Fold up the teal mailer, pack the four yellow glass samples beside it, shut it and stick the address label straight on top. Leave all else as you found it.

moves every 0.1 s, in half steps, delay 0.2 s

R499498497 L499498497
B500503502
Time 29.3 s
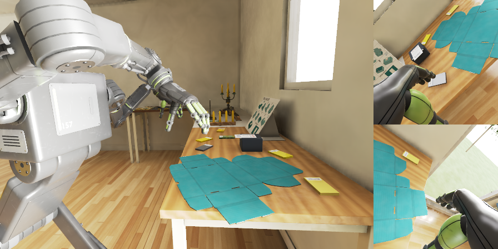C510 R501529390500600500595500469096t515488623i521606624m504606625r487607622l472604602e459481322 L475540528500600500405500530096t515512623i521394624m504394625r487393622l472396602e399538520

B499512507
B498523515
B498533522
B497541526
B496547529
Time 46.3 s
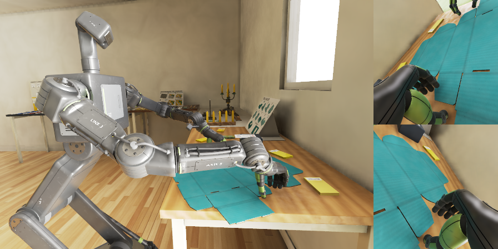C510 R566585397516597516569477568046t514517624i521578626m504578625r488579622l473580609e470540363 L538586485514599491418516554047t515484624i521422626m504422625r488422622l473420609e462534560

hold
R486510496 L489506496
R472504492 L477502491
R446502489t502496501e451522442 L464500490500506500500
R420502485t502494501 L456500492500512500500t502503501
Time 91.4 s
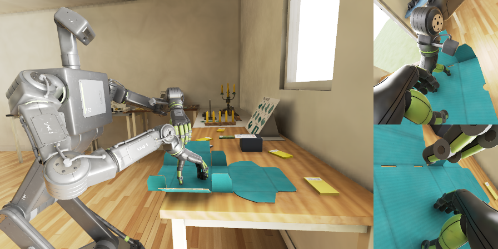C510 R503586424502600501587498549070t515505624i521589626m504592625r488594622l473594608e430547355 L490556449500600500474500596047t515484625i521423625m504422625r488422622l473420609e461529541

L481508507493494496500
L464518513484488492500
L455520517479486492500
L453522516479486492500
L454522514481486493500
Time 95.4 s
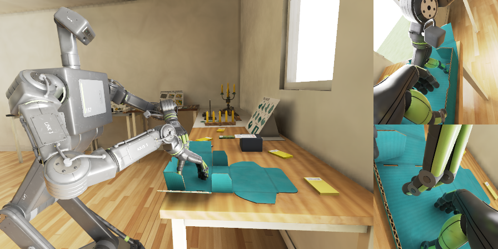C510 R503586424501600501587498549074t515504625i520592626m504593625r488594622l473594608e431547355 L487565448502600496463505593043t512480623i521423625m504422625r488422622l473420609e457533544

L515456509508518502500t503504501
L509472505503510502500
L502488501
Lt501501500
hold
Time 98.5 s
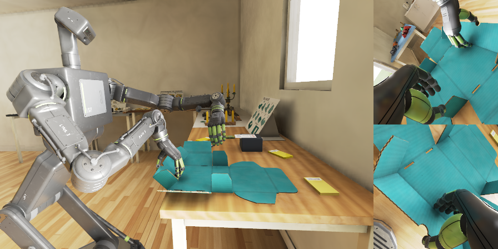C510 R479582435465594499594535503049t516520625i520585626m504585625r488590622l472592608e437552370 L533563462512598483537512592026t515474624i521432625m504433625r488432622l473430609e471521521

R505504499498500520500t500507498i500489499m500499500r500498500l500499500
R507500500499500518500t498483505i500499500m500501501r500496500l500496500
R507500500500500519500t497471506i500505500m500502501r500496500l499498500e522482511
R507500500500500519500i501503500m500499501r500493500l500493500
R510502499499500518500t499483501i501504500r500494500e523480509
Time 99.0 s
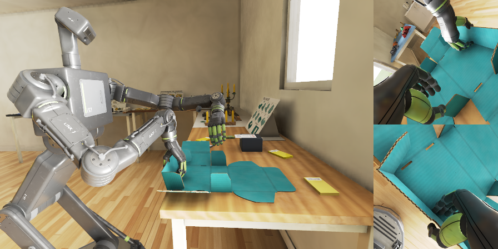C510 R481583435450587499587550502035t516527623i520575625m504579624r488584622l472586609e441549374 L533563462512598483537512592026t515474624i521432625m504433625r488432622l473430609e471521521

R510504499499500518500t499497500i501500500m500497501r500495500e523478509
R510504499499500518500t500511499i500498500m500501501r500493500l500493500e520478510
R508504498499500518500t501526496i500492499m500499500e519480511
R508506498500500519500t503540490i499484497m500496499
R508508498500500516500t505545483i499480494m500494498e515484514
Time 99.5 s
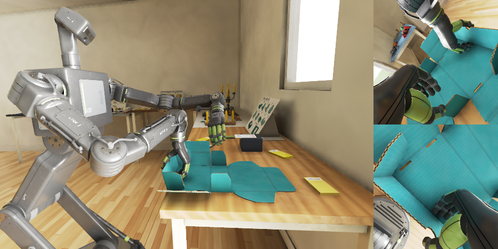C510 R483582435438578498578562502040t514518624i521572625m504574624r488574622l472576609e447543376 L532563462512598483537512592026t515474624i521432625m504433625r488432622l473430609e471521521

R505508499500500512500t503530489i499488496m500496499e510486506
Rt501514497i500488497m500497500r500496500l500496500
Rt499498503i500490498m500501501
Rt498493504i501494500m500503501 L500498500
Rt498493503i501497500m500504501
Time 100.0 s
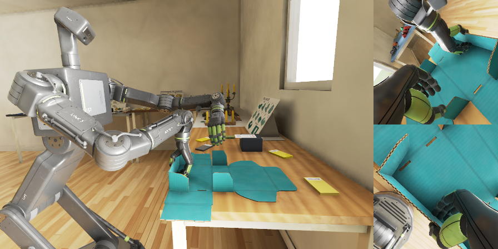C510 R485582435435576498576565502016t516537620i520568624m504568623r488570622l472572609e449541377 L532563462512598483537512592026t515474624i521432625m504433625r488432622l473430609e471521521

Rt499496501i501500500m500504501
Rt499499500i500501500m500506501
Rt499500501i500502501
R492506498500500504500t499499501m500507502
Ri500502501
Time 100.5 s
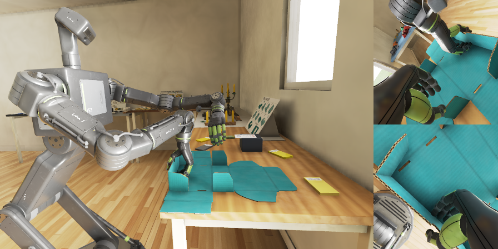C510 R485582435433574498574567502029t515525624i521568624m504570623r488569622l472571609e449540378 L533563462512598483537512592026t515474624i521432625m504433625r488432622l473430609e471521521

hold
Rt500500499
Ri500501500
L497510498501498503500
Rm500505501 L495530501501498505500
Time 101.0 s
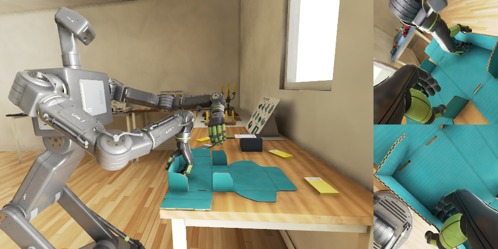C510 R485582435433575498575567502033t515523624i521570625m504571624r488569622l472571609e449540378 L533563462512598483537512592026t515474624i521432625m504433625r488432622l473430609e471521521

L495544504500498507500
Rt500500501 L495548504502496508500
L495538501500496507500
Rt500501500 L497516501501498503500
hold
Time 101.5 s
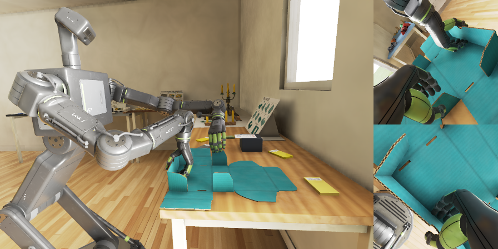C510 R485582435433575498575567502035t515521624i521571625m504570624r488569622l472571609e449540378 L532574463505599484533514593026t515474624i521432625m504433625r488432622l473430609e471524517

hold
Lt500494500i500504500m500505500r500505500l500505500
hold
Li500504500m500505500r500505500l500505500
Lt500495500i500504500m500505500r500505500l500506500
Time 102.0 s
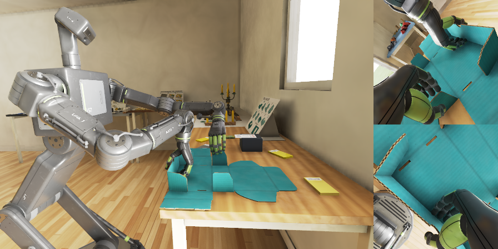C510 R485582435433575498575567502035t515521624i521571625m504571624r488569622l472571609e449540378 L532574463505599484533513593019t515470625i521435625m504436625r488435622l473433610e471524517

Lt500496500i500504500m500505500r500505500l500506500
Lt500495500i500504500m500505500r500506500l500506500
Lt500495500i500504500m500505500r500506500l500506500
Lt500495500i500504500m500505500r500506500l500506500
Lt500495500i500504500m500505500r500506500l500505500
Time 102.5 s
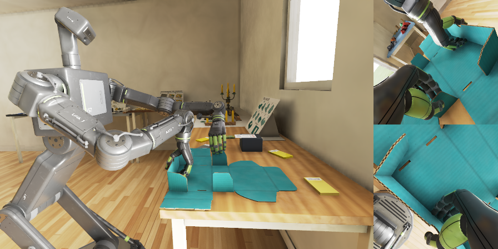C510 R485582435433575498575567502035t515521624i521571625m504571624r488569622l472571609e449540378 L532574463506599484533513593006t515463625i521441625m504443625r488443622l472442610e471524517

Lt500495500i500505500m500505500
Lt500492497i500503499m500502499l500502500
Lt503475488i499512494m500506496
Lt505461477i498519490m501510494
L497498498t506459474i498523489m501512493
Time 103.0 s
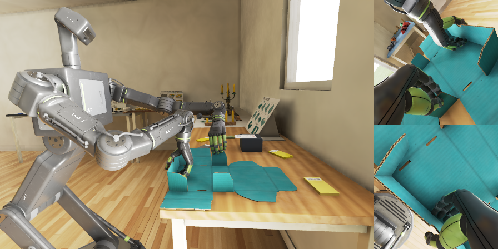C510 R485582435433575498575567502035t515521624i521571625m504570624r488569622l472571609e449540378 L532574463506599484533513593000t516458624i521444625m504447625r488449622l472447610e471524517

Li496524488r501507497
Lt502461475
Lm501513493
Rt500502500 Lr501505498
hold
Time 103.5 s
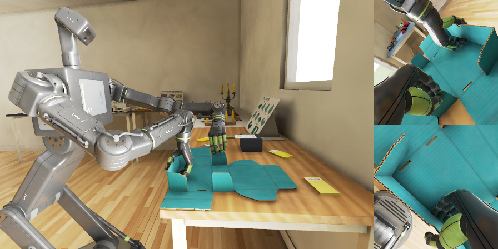C510 R485582435433575498575567502035t515521624i521571625m504570624r488569622l472571609e449540378 L532574463506599484533513593000t517456623i521444625m503447625r487450622l472448610e471524517

L497496498
hold
Lt503462476r501504498
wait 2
Rt500501500 L490496501497500489500
L481494500497500477500e474526566
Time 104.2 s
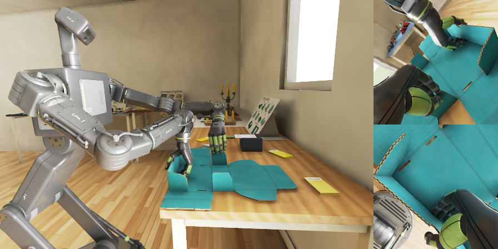C510 R485582435433575498575567502035t515521624i521571625m504570624r488569622l472571609e449540378 L532574463505599484533513593000t517456623i520444625m503447625r487450622l472448610e471524517

L476494502497498475500t502463476m502514492r501505497e470524573
L474494501495500474500
L474496501494500471500
L477498500494500471500m496512493r501505497
Rt500503500 L475500499495502469500
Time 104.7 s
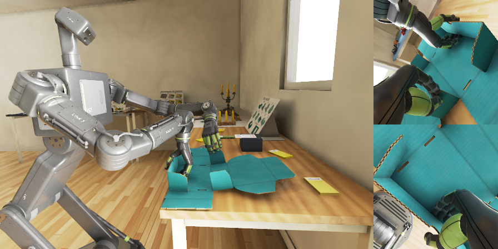C510 R485582435433574498574567502035t515520624i521571625m504570624r488569622l472571609e449541378 L527573464529594481536508593000t517457623i521444625m509447625r488451621l472448610e463531535

L475502499495502469500
L477502500495500469500t503462477m500513492
L477504500495500469500
L477506500495502469500
L477508500495502469500
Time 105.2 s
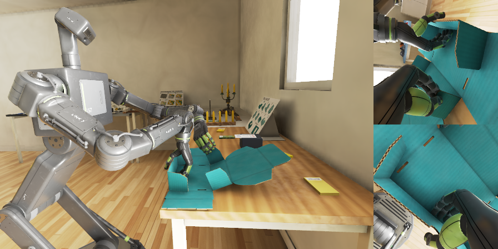C510 R485582435433574498574567502035t515520624i521571625m504569623r488569622l472571609e449541378 L523573464555580477537501593000t516457623i520444625m508447625r488450621l472448610e453537547

L472512500496502476500
L468516499498502487500
L468524499500502500500
Rt500503500 L468532499500502507500
L471536501501502510500
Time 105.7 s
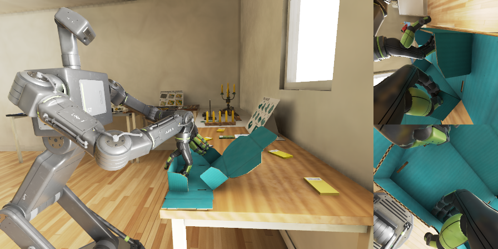C510 R485582435433574498574567502035t515520624i521571625m504569623r488569622l472571609e449541378 L517575464568569474538498592000t516457624i521445625m508447625r488451621l472448610e445540553

L476540502501502510500
R499506497 L483542501502502513500m497514492
L488542500501500514500
L493540500493492512500
L499536502487484511500t506463477i499525487m503512494
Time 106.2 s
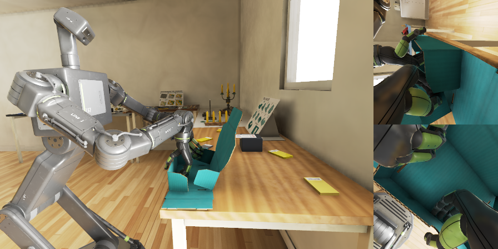C510 R484582435433574498574567502035t515520624i521571625m504570624r488569622l472571609e449541378 L511581465563573472539501592000t514456623i520443625m502447624r487450621l472448610e442542554

L502532504486482512500
L505528503488484512500t506464478l501503499
L507524504493490508500
Lm503514492r502509496
hold
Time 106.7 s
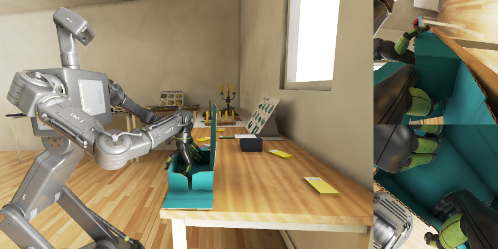C510 R484582435433574498574567502035t515521624i521571625m504570624r488569622l472571609e449541378 L510585464562572471528514595000t514456623i522444625m502446625r487447622l472445610e438545555

hold
R493502496500498504500t501500500i500502500m500507502r500502500l500501500
R487496494500496504500t500493501i500509501m500512502r500510501l500510501e500492488
R484492495500496504500t500485500i500517500m500516501r500518500l500517500e503486483 Lt507462475i497523488m501513493r501507497l501504498
R484490495501496503500t500483500i500516500m500515501r500516500l500518498e504488486
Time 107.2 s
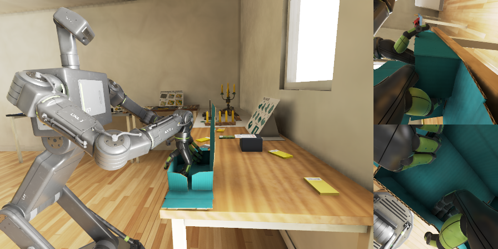C510 R483581435433574497574567503040t515520625i521574626m504575625r488572622l472574610e449540377 L510585464562573471528514595000t515456623i522444625m504446625r488447622l472445610e438545555

R486488496501494503500i500513499m499513500r500513499l501510498e503488488
R488484497500494500500t500498500i500506500m499505500r500503499l500502500e504484486
R492470498501498487500t500496500i500510499m500506500r500507500l500505498e503476472
R497456493502498473500t500504500i500502500m500496500r500497500l500497501e503468457
R500458484505488473500t500503500e497470454
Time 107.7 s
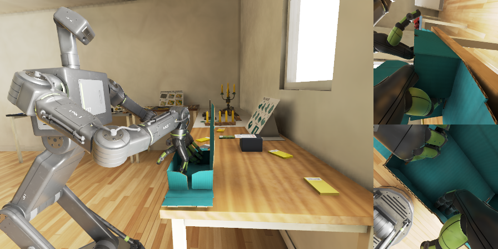C510 R480577434436577494577564507073t515504625i521593625m504591625r488589621l472591609e450535372 L510585464562573471527514595000t516454622i522442626m507445625r488447622l473446609e438545555

R505468477509476477500t500502499i500499500r500496500
R509472473508472479500i500499500m500500499r500498500 Lt505464476i498525487m498515492
R509472470507472481500t500510500i500492501m500497500
R508472472507472481500t500502500i500494500m500498500
R508474472508472479500i500495500
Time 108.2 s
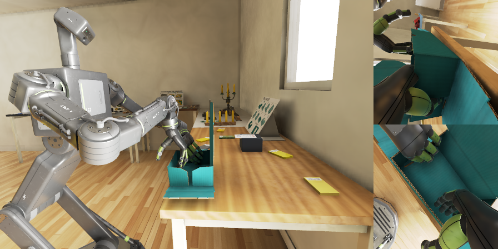C510 R482568428458590489586543527067t515507624i521592625m504588625r488586622l473586610e447529360 L510585464562573471527515595000t515454622i520442626m502445625r488447622l472447609e438545555

R506474471508472479500t500499500i500501500m500499500
R506476471510472480500t500504500i500495500m500494500r500494500l499499499
R507480462513474482500i500488500m500490500r500490500l500493499
R507484453517474484500t500504500i500489500m500495500r500495500 Lt507465477i500527486l501501500
R508486449518474485500t500504500i500495500m500495500r500495500
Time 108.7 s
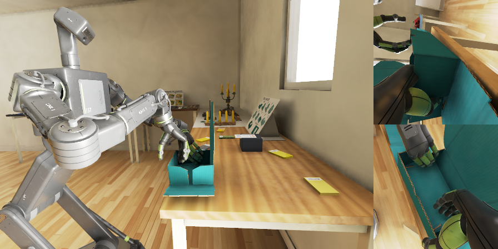C510 R485561419480597489582523552054t515512624i521582626m504580625r488581622l473583611e439527346 L510585464561573471527515595000t514454622i520442626m501445625r488447622l471447609e438545555

R506486448521474485500t500504500i500497500l499500499
R506486448521474485500t500504500l499499500
R508486449519476484500i500497500 L502516504t506465477m504515492l500502499
R509488450519476484500t500510498i500494499m500497499
R509488450519474484500t500501500i500501500m500499500
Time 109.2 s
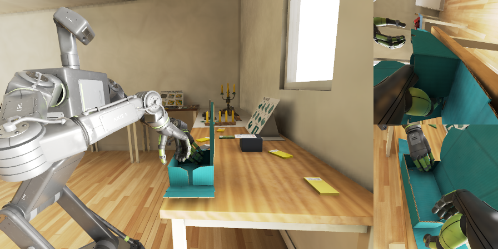C510 R488557405497600504568499573043t515518624i521575626m504575625r488576622l472578609e422525332 L510585464561573471527515595000t514454622i520442626m502445625r488447622l471447609e438545555

R508486449519474484500i500502500m500501500
R509486447519474484500m500501500
R509488450518474485500m500501500
R509488454518476485500
R505492473511484490500
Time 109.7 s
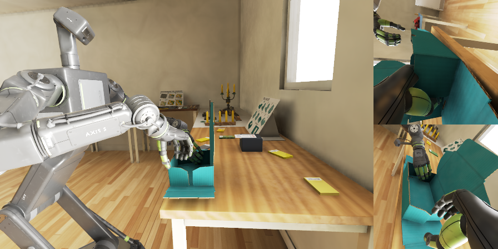C510 R491554391510597523547475585041t515519624i521575625m504575625r488576622l472577609e410523326 L510585464562573471527515595000t515454622i520442626m504445625r488447622l471447609e438545555

R502496492
R501498503500500500500
hold
hold
hold
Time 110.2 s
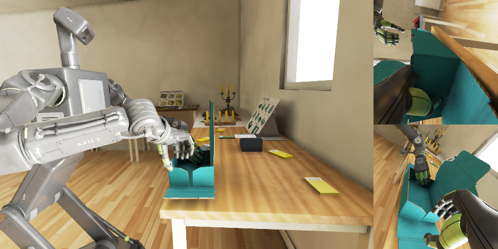C510 R491553387513595528540469586041t515519624i521575625m504575625r488576622l472578609e409524326 L510585464562573471527515595000t515454622i520442626m504445625r488447622l471447609e438545554

hold
R502500501
R502502501
Lt505465478r500506497l499501500
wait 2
R506508525495490501500
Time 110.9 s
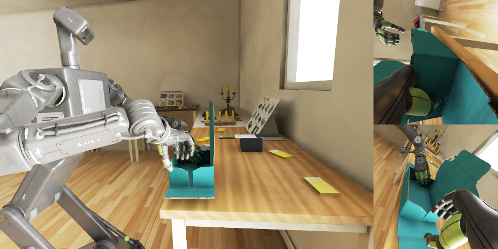C510 R492553387513595528540469586041t515519624i521575625m504575625r488576622l472577609e409524326 L510585464562573471527515595000t515454622i520442626m504445625r487447622l471447609e438545554

R512516547489478503500
R514520555488476504500
R513520552489478503500e556506531 Ll501502500
R511520551487476502500
R510524548487478502500
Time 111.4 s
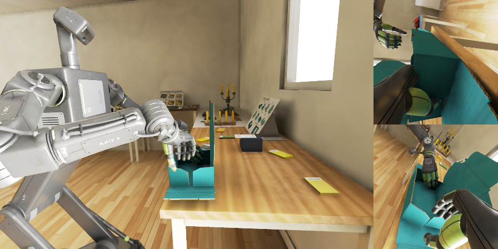C510 R494557396507597523528476593041t515519624i521575625m504575625r488576622l472577609e421527333 L510585464561573471527515595000t515454622i520442626m504445625r487447622l470447610e438545554

R508552540486486503500
R503576530485496502500 Lt504465478i499527486m501516491l501500500
R500556531490500501500
R501518533
R502502536
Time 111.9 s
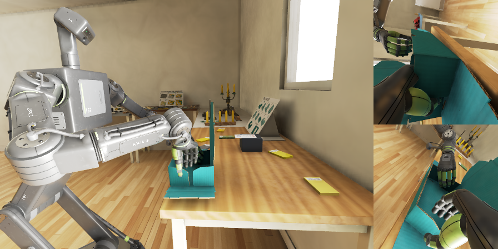C510 R496571407501599511516489598041t515519624i521575625m504575625r488576622l472577609e430532342 L510585464561573471527515595000t514454622i521442626m501445625r487447622l471447610e438545555

R503500534 Li498526487m505516491l501502499
R501500522
R501496503
R499478474
R500460449
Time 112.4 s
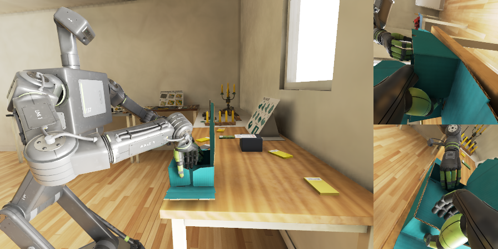C510 R497572415502599510516489598042t515518624i521575625m504575625r488576622l472577609e433533344 L510585464561574471527515595000t514454622i520442626m500445625r487447622l471447610e438545555

R503450441507500500500 Li499527486m505517490r501505498l500502500
R506446440515500498500
R507446441518500497500
R508448440517500499500 Lt504466478l500500499
R507460430520498498500
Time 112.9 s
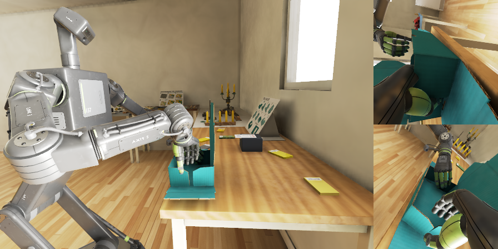C510 R497560401504598518515482597042t515518624i521575625m504575625r488576622l472577609e428528338 L510585464561574471527515595000t514454622i521442626m502445625r487447622l470447610e438545554

R504474420522494499500e482490484
R501480417522492499500e490490489 Lt503466479l501502500
R503480422520494498500e500492496
R501488452513496498500
hold
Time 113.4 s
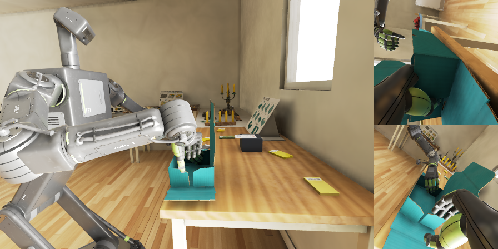C510 R499551380505593537511462592042t515518624i521575625m504575625r488576622l472577609e424526334 L510585464561574471527515595000t514454622i521442626m502445625r487447622l470446610e438545554

hold
hold
R497510536491502504500
R495520567485504505500
R495522579481504505500
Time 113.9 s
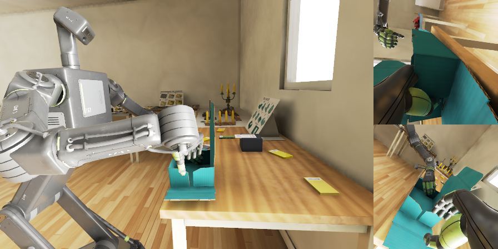C510 R499551377505592540510460591042t515518624i521575625m504575625r488576622l472577609e425526334 L510585464561574471527515595000t514454622i521442626m502445625r487447622l470447610e438545554

R496522580481504505500
R496520580484504504500
R495524574484504504500e521502515
R497536555485502505500
R498548531490500505500
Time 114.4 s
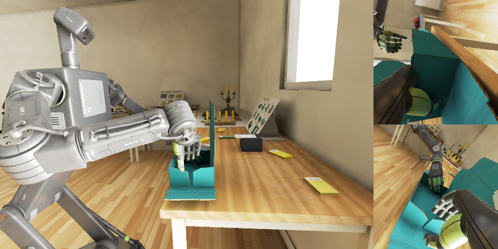C510 R498558398500597524515476596042t515518624i521575625m504575625r488576622l472577609e429528338 L510585464561574471527515595000t514454622i521442626m502445625r487447622l470447610e438545555

R498554522492500505500
R500552523492500505500
R502536539491506506500
R505516554491510506500
R503502558493506508500
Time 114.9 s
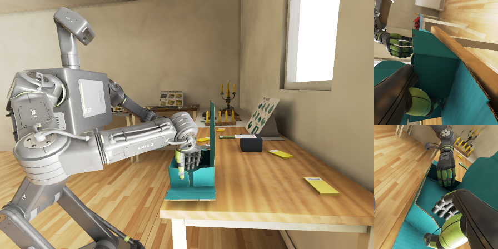C510 R497571407495599514517487598042t515518624i521575625m504575625r488576622l472577609e433532344 L511585464561574471527515595000t514454622i521442626m502445625r487447622l470447610e438546555

R497498555497502510500 Lt502466480m503518490l501501499
R488498547
R478498540502500501500
R471496529 Lt502466479m501517491l501502500
R468496518e490498489
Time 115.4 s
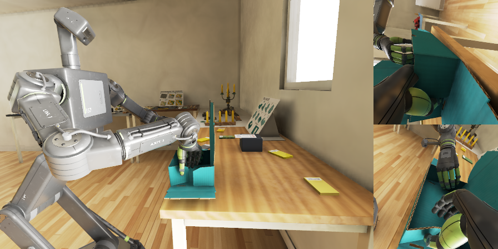C510 R496572421489599511522492597042t515518624i521575625m504575625r488576622l472577609e438534350 L511585464561574471527515595000t514454622i521442626m504445625r487447622l471447610e438546555

R468498506
R471498501
R479500499 Lm500516491r501504498l501500499
R489498498t503500500
Lm501517490r501505498l501501499
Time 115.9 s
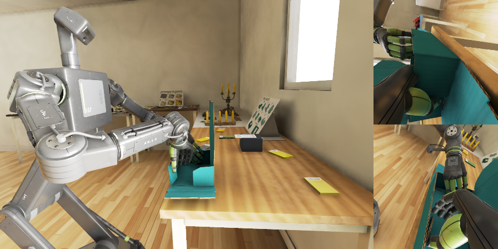C510 R489572425489599511522491597041t513519624i521575625m504575625r488576622l472577609e435534347 L510585464562573471527515595000t514454622i521442626m505445626r487447622l471447610e438545555

R503498499 Lm504520488l502503499
R527498498t504498500
R549496488t504498500 Lm502518489
R548494459500500493500
R532490435499500486500t500500501
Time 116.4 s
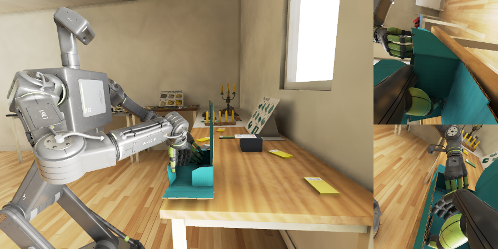C510 R492572424489599511522491597042t516519624i521575625m504575625r488576622l472577609e437533349 L510585464561574471527515595000t514454622i521442626m504445626r487447622l471446610e438545554

R513478433505498484500t498500500
R501466444510496487500
R497462451513494489500
R498462450513494489500
R499472432514494492500
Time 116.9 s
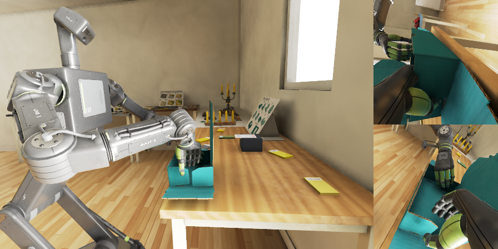C510 R498566408500599516518484597042t516518624i521575625m504575625r488576622l472577609e431531341 L510585464561574471527515595000t514454622i521442626m503445626r487447622l471446610e438545554

R502482412518494497500
R503486402519496500500e478488478
R503486402517496499500
R503486402517496499500 Li498527486l501502500
R502488412516496500500
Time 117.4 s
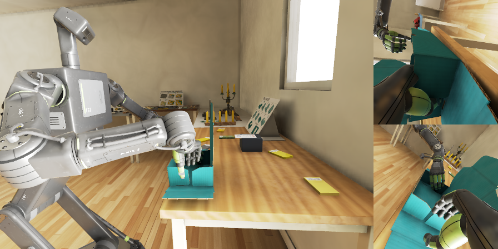C510 R498560386504595532512468594042t515518624i521575625m504575625r488576622l472577609e424528335 L510585464561574471527515595000t514454622i521442626m503445626r487447622l471447610e438546554

R500492446510496499500
R500496484
R501498503497500501500
hold
hold
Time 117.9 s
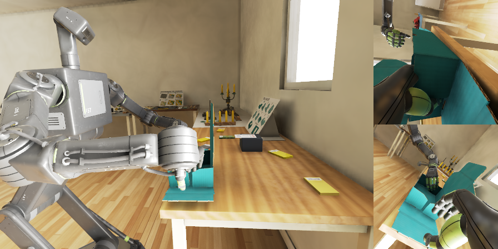C510 R499558371505591541509458590042t515518624i521575625m504575625r488576622l472577609e425528335 L511585464561574471527515595000t514454622i522442626m503445626r487447622l471446610e438545555

R493526473504504493500
R487556443507506485500
R485568432508508484500
R485566440509508485500
R491564469511504486500
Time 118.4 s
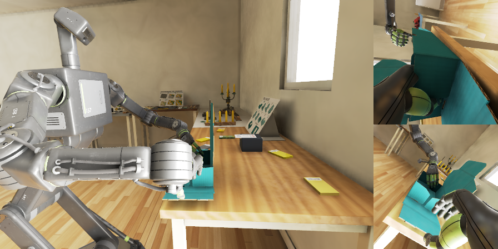C510 R497566363512589543509456589042t515518624i521575625m504575625r488576622l472577609e420531334 L511585464561573471527515595000t514454623i522442626m503445626r487447622l471446610e438546555

R497564498512502488500
R501566510512500491500
R501560510511500493500
R500536507
R500510504501500498500
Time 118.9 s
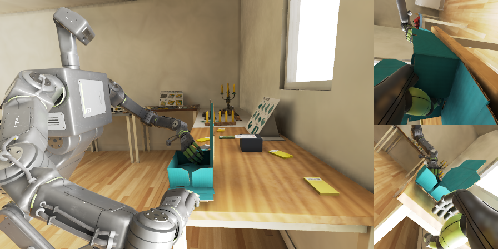C510 R496584358524582553506444583042t515518624i521575625m504575625r488576622l472577609e423539341 L511585464561574471526515595000t514454622i522442626m503445626r487447622l471446610e438546555

hold
hold
R501494517501500503500e494498494
R502488532502498504500t500499500i500501500m500501500r500501500l500501500e490500494
R502468532502496508500e494494491
